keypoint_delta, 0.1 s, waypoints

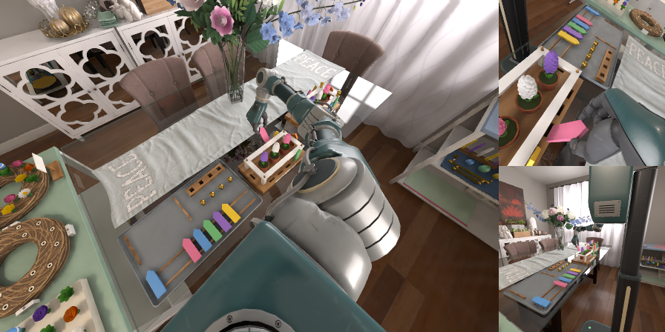R 57 610 549, 26 97 0, -71 19 -68, 17, tips 14 25 124, 16 69 125, 6 45 63, -10 43 56, -22 42 51. Base. Head -46 60. Camera 754, 0 87 49, 100 0 0

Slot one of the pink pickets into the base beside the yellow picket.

R505509493490503491511497512t501506499i500495499m500500502r501499501l500500500 B500500500 E502500
